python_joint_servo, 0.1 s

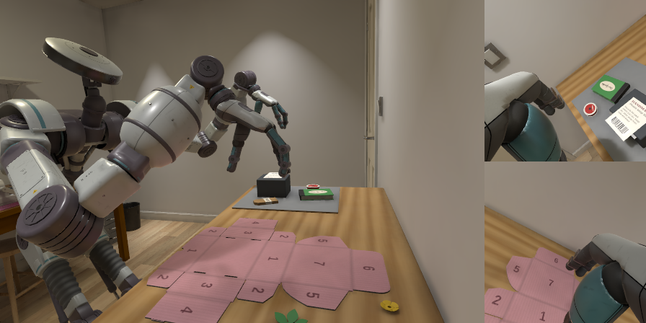R joints 99 22 -43 105 38 -111 49, 785 -42 219, 0 0 -100, 100 0 0, 119, tips 21 -14 152, 30 130 154, 6 130 155. L joints 36 72 39 113 78 -100 12, 544 602 287, 0 0 -100, -100 0 0, 119, tips 21 13 152, 30 -130 154, 6 -130 154. Torso joints 364. Base. Camera 1102 -701 351, -47 87 -16, 88 47 -6
right.servo_j([1.725, 0.386, -0.745, 1.839, 0.664, -1.932, 0.851])
right.gripper.move(0.119)
right.move_thumb(0.021, -0.014, 0.152)
right.move_index(0.030, 0.130, 0.154)
right.move_middle(0.006, 0.130, 0.155)
left.servo_j([0.631, 1.263, 0.677, 1.971, 1.363, -1.742, 0.201])
left.gripper.move(0.119)
left.move_thumb(0.021, 0.013, 0.152)
left.move_index(0.030, -0.130, 0.154)
left.move_middle(0.006, -0.130, 0.154)
torso.move(0.364)
base.move(0.000, 0.000, 0.000)

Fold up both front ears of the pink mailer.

right.servo_j([1.724, 0.387, -0.744, 1.841, 0.664, -1.932, 0.852])
left.servo_j([0.631, 1.263, 0.679, 1.973, 1.363, -1.744, 0.202])
base.move(-0.008, -0.023, 0.026)
